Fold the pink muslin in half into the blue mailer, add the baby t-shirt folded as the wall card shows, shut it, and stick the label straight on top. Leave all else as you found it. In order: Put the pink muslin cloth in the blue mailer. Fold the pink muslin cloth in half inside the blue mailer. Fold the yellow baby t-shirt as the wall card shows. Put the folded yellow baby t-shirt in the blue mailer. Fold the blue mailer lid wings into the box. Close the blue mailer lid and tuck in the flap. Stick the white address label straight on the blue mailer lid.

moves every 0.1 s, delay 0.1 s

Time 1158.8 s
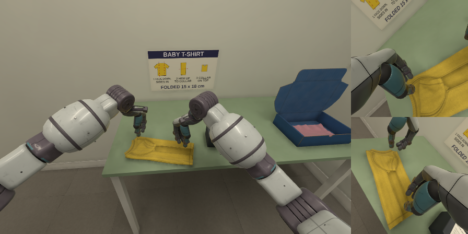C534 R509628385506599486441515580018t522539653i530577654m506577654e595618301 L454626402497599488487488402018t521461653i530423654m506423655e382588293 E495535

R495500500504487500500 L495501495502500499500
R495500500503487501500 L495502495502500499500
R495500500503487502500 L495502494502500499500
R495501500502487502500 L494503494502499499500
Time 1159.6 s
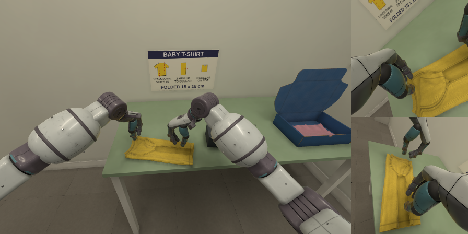C534 R504629386505600496415506553018t522539653i530577654m506577654e596617302 L449629398499600495487495401018t521461653i530423654m506423655e375591285 E495535

R494506500501486502500 L494505494502499499500
R494506500501486503500 L494507494502499499500
R496508501501487503500 L494509494502500500500
R497509500501487502500 L496509496502500500500
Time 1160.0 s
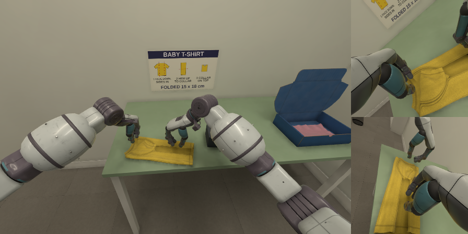C534 R502631386503600498407503537018t522539653i530577654m506577654e595617302 L447631396500600497488497401018t521461653i530423654m506423655e373593282 E495535

R498511500501488502500 L498511497502500500500e495502493
R499514500501491502500 L499515498
R500518500500495501500 L499518499501500500500
R500519500 L500519500
